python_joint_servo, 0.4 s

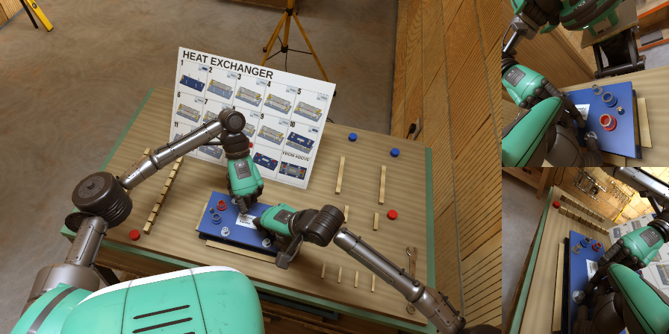R joints 86 58 -74 127 84 -62 6, 412 -65 74, 0 -1 -100, 46 89 0, 10, tips 18 29 106, 17 65 108, 6 43 74, -10 40 66, -22 39 59. L joints 89 19 -71 67 113 -105 -92, 492 40 75, 0 1 -100, 82 57 1, 11, tips 25 -28 107, 17 -65 108, 6 -43 74, -10 -40 66, -21 -39 60. Torso joints 218. Base. Camera 14 -90 907, 58 12 -81, 26 -97 4
right.servo_j([1.502, 1.018, -1.287, 2.223, 1.464, -1.076, 0.110])
right.gripper.move(0.010)
right.move_thumb(0.018, 0.029, 0.106)
right.move_index(0.017, 0.065, 0.108)
right.move_middle(0.006, 0.043, 0.074)
right.move_ring(-0.010, 0.040, 0.066)
right.move_little(-0.022, 0.039, 0.059)
left.servo_j([1.561, 0.337, -1.242, 1.163, 1.967, -1.834, -1.607])
left.gripper.move(0.011)
left.move_thumb(0.025, -0.028, 0.107)
left.move_index(0.017, -0.065, 0.108)
left.move_middle(0.006, -0.043, 0.074)
left.move_ring(-0.010, -0.040, 0.066)
left.move_little(-0.021, -0.039, 0.060)
torso.move(0.218)
base.move(0.000, 0.000, 0.000)

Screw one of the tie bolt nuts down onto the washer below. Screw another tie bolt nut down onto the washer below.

right.servo_j([1.504, 0.990, -1.290, 2.284, 1.410, -1.091, 0.209])
right.move_index(0.018, 0.065, 0.108)
right.move_middle(0.006, 0.044, 0.075)
right.move_little(-0.021, 0.039, 0.059)
left.servo_j([1.567, 0.321, -1.241, 1.118, 1.959, -1.845, -1.640])
left.gripper.move(0.010)
left.move_thumb(0.016, -0.029, 0.106)
left.move_ring(-0.010, -0.040, 0.065)
base.move(0.001, -0.001, -0.004)
